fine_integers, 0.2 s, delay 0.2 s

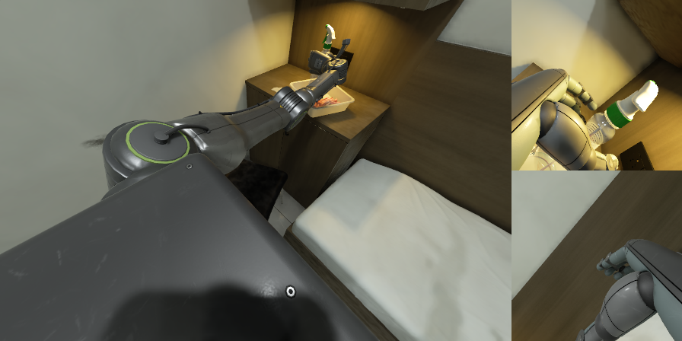R 670 -519 920, 65 76 -1, 75 -65 13, 114, tips 18 -13 147, 25 124 148, 5 125 149, -15 125 145, -33 123 122. L 994 563 1038, 94 30 -17, 30 -95 0, 52, tips 18 -7 148, 18 -103 149, 7 -51 88, -12 -48 78, -25 -47 71. Camera 105 55 1361, 40 46 -79, 76 -66 0
66984,-51850,92027,-17029,-9166,-17853,11420,1775,-1264,14699,2509,12407,14843,470,12464,14914,-1493,12507,14473,-3343,12295,12239,99427,56279,103767,-22414,-3503,-18799,5221,1753,-742,14778,1771,-10342,14913,738,-5144,8844,-1166,-4768,7821,-2517,-4688,7064

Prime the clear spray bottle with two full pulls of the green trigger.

66967,-51833,92045,-17025,-9185,-17869,11420,1774,-1264,14699,2510,12406,14843,469,12463,14914,-1494,12507,14473,-3343,12294,12240,99462,56798,103838,-23879,-366,-20047,5213,1763,-722,14756,1775,-10365,14913,740,-5150,8776,-1172,-4788,7821,-2487,-4689,7065
